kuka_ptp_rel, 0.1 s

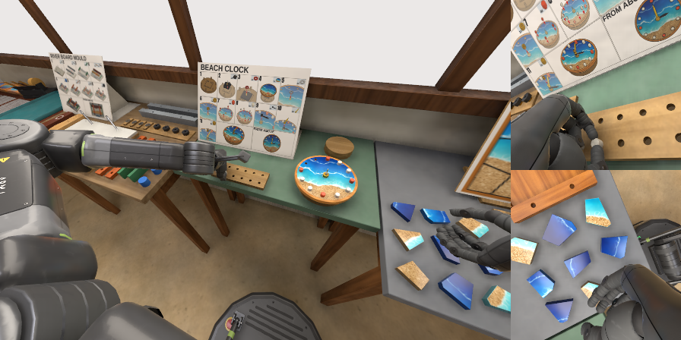R joints 93 74 -70 130 -90 88 30, 435 -270 900, 71 34 -61, -55 -26 -79, 20, tips 15 30 125, 21 65 125, 4 65 125, -13 65 121, -27 67 109. L joints 113 66 -119 129 43 -76 98, 469 305 794, 4 2 -100, -90 -43 -5, 2, tips 18 -34 106, 18 -57 108, 7 -45 65, -10 -41 58, -21 -40 53. Torso joints 176. Base. Camera 157 32 1254, 59 29 -75, 37 -93 -6

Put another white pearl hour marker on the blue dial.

R: GRIP(20.6)
L: PTP_REL {A1 0.35, A2 0.12, A3 0.25, A4 0.12, A5 0.49, A6 -0.24, A7 -0.34}
L: GRIP(0.0)
